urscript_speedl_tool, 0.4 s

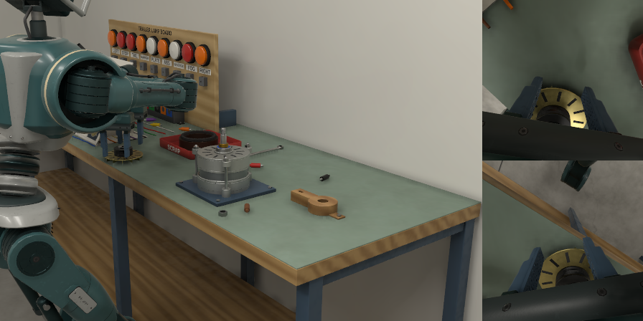R -373 523 1791, 1 100 -1, -99 1 13, 56. L -354 522 1930, 1 100 0, 99 -1 -16, 56. Base. Camera 1412, 0 29 96, 100 0 0

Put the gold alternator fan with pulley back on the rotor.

speedl(in_tool([-0.025, -0.001, 0.059, 0.00, 0.00, 0.00]), a=5) # right
rq_move(125) # right
speedl(in_tool([-0.025, 0.002, 0.061, 0.00, 0.00, 0.00]), a=5) # left
rq_move(126) # left
set_base([0.000, 0.000, 0.000])
